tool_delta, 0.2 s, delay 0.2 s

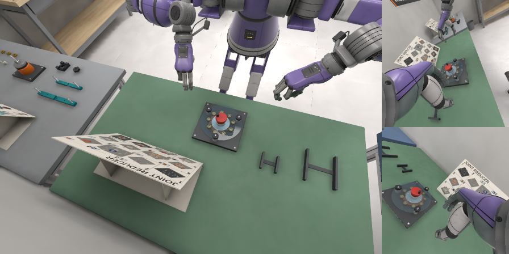R -45 513 495, 0 100 0, -8 0 -100, 60, tips 15 9 124, 24 84 125, 6 84 125, -10 40 66. L 295 494 382, 0 100 0, 100 0 6, 37, tips 15 -21 125, 24 -73 126, 6 -73 125, -10 -40 66. Base. Camera 696, -7 88 48, 100 8 0

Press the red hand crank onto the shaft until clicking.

R466474483500499480501t500500500i500501500m500500500r500501500 L500500500500500500499t500500500i500499500m500500500r500500500 B500500500
